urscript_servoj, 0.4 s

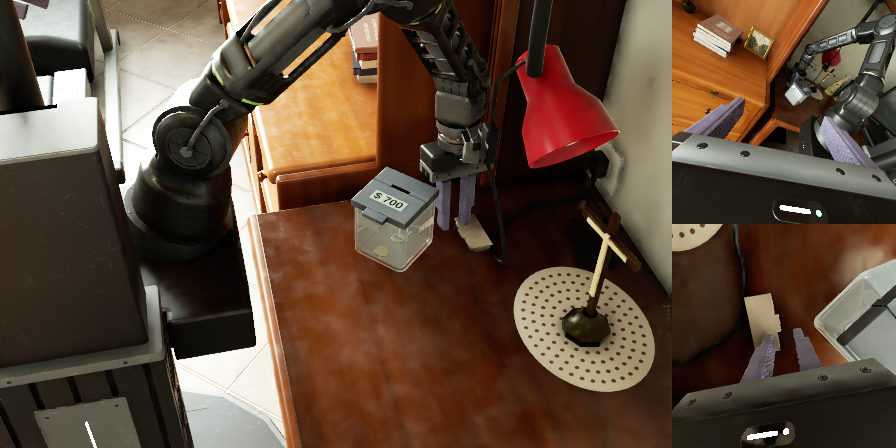R joints 113 19 41 114 -41 41 -54, 115 -593 25, -14 1 -99, -16 99 3, 28. L joints 61 59 89 102 -9 73 126, 422 39 344, -29 -88 -36, -92 16 36, 110. Torso joints 532. Camera -902 -195 1008, 72 -14 -68, -20 -98 -2
servoj([1.9686, 0.3398, 0.7177, 1.9920, -0.7142, 0.7159, -0.9386]) # right
rq_move(189) # right
servoj([1.0648, 1.0221, 1.5576, 1.7886, -0.1631, 1.2690, 2.2047]) # left
rq_move(0) # left
set_torso([0.532])

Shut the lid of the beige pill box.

servoj([1.9213, 0.2499, 0.6526, 2.0120, -0.5862, 0.7113, -1.0429]) # right
rq_move(180) # right
servoj([1.0650, 1.0214, 1.5589, 1.7875, -0.1621, 1.2703, 2.2054]) # left
